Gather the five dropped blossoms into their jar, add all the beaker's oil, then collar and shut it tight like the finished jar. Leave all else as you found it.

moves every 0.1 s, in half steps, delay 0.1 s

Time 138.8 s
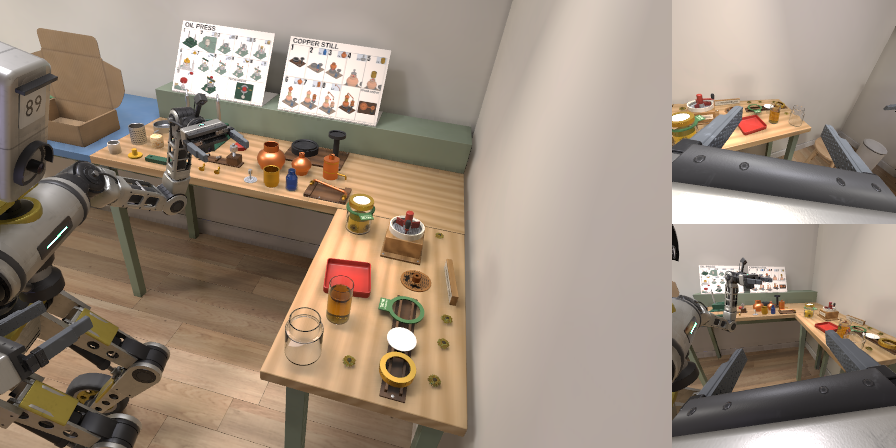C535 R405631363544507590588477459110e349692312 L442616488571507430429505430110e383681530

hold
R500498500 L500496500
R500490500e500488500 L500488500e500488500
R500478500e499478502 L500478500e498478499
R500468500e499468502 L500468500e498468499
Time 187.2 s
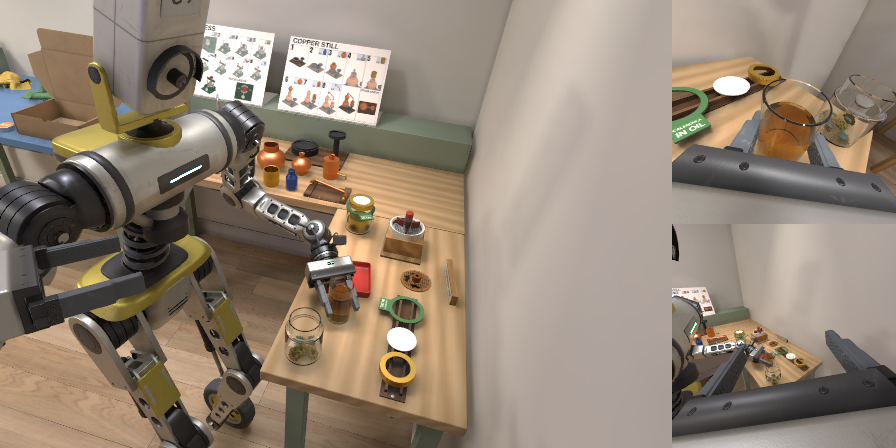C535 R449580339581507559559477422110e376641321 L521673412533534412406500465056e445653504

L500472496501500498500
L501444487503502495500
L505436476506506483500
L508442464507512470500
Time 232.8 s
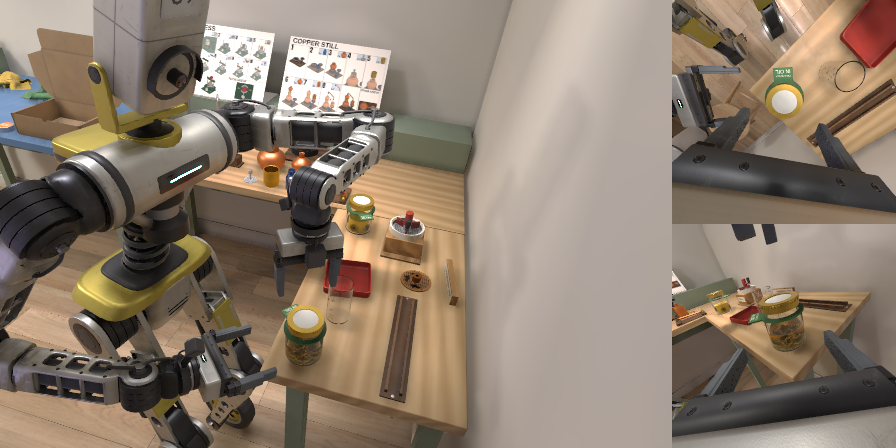C535 R480668379582518554555500416107e363652358 L499637392500600500594500534092e529583458

done
